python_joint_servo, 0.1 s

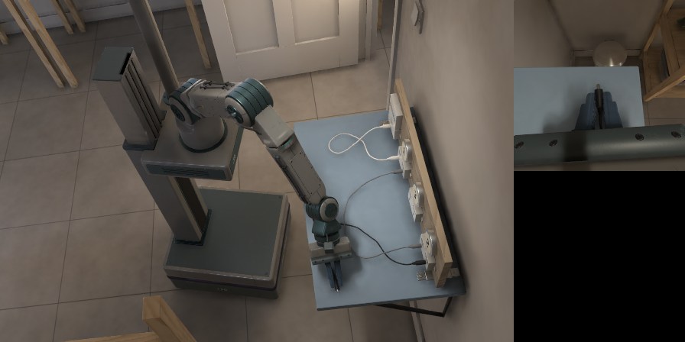R joints 36 48 0 98 87 -23 121, 542 -450 18, 21 -62 -76, -95 -32 0, 11. Torso joints 578. Camera 632 -1037 1503, -21 52 -83, 97 17 -14
arm.servo_j([0.621, 0.836, 0.001, 1.710, 1.525, -0.394, 2.118])
arm.gripper.move(0.011)
torso.move(0.578)

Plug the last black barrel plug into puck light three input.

arm.servo_j([0.637, 0.765, 0.029, 1.727, 1.619, -0.392, 1.978])
arm.gripper.move(0.000)
